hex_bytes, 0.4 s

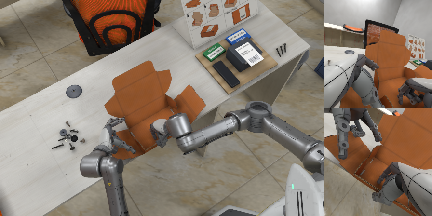R -22 1277 520, 1 97 -25, -57 21 79, 15, tips 16 33 134, 16 82 135, 7 47 80, -11 43 72. L -150 1209 533, 67 64 37, 47 2 -88, 104, tips 6 30 124, 26 -110 136, 7 -113 135, -11 -43 71. Base. Camera 1302, -1 88 47, 100 1 0

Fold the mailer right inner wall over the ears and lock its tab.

800800800800800800C8A7FF7D080E8008008008008008008008008007868149017E57F583F000800800800800800800800800800800800800800800800
